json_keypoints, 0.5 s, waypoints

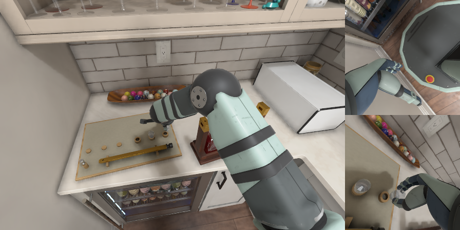R 610 -122 999, 0 0 -100, 91 -41 0, 22, tips 13 22 104, 20 56 105, 5 57 105, -8 36 47. L 27 190 480, -61 0 -79, -79 0 61, 81, tips 13 10 103, 18 -89 104, 3 -89 105, -11 -90 102. Base. Head -15 45. Camera 132 -20 1563, 68 -19 -71, -26 -96 0
{"right": {"points": [609.1, -121.7, 1118.5, 590.4, -113.0, 998.4, 628.9, -130.5, 998.6], "thumb": [12.6, 21.7, 104.2], "index": [20.0, 55.9, 105.3], "middle": [5.5, 57.3, 105.1], "ring": [-8.4, 35.6, 47.2]}, "left": {"points": [99.8, 189.7, 575.7, -13.0, 189.6, 510.8, 66.9, 189.7, 449.8], "thumb": [12.6, 10.3, 103.3], "index": [17.7, -89.0, 104.3], "middle": [3.4, -89.5, 105.3], "ring": [-10.5, -90.1, 102.1]}, "base": [0.0, 0.0, 0.000], "head": [-0.267, 0.785]}

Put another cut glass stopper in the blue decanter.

{"right": {"points": [604.9, -222.0, 1166.3, 591.9, -219.1, 1046.3, 618.3, -225.1, 1046.4], "thumb": [14.6, 37.7, 100.2], "index": [19.3, 46.9, 103.3], "middle": [4.5, 49.2, 103.1], "ring": [-8.4, 35.1, 47.3]}, "left": {"points": [100.1, 188.0, 576.5, -12.7, 189.1, 511.6, 67.3, 188.5, 450.6]}, "head": [-0.272, 0.788]}
